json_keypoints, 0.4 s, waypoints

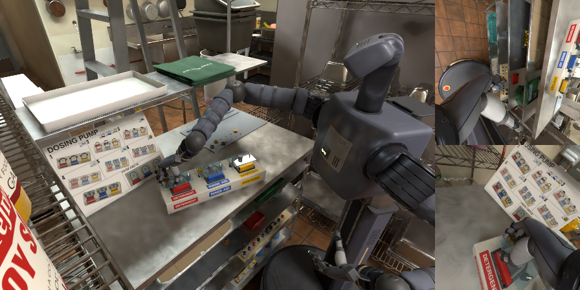R 673 -157 103, 7 12 -99, 86 -51 0, 38, tips 15 25 124, 24 69 125, 7 88 126, -14 64 120, -21 39 60. L 192 176 52, -13 -99 -5, -51 3 86, 96, tips 15 12 123, 21 -106 124, 4 -106 125, -13 -107 122, -28 -104 102. Base. Camera 608 601 771, -14 -82 -56, -98 18 -1
{"right": {"points": [663.7, -171.3, 222.2, 647.4, -142.4, 103.2, 697.8, -171.9, 103.5], "thumb": [15.2, 24.9, 124.0], "index": [23.9, 68.8, 125.5], "middle": [7.2, 87.7, 126.4], "ring": [-13.6, 64.5, 119.5], "little": [-21.4, 39.4, 59.9]}, "left": {"points": [208.3, 294.5, 58.0, 162.3, 177.2, 101.6, 221.9, 174.3, 2.1], "thumb": [15.1, 12.0, 123.1], "index": [21.1, -105.7, 124.2], "middle": [4.0, -106.2, 125.3], "ring": [-12.5, -106.9, 121.5], "little": [-28.1, -104.4, 102.2]}, "base": [0.0, 0.0, 0.000]}

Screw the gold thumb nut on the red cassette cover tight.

{"right": {"points": [668.1, -168.3, 220.0, 659.3, -142.5, 101.1, 695.9, -167.1, 101.2], "thumb": [14.8, 24.0, 124.8], "index": [24.2, 67.8, 125.0], "middle": [4.0, 77.6, 125.1], "ring": [-9.5, 75.1, 122.6], "little": [-20.9, 39.5, 59.1]}, "left": {"points": [211.3, 294.2, 58.0, 163.5, 177.5, 101.1, 224.0, 173.9, 2.1]}, "base": [0.0, 0.0, 0.001]}
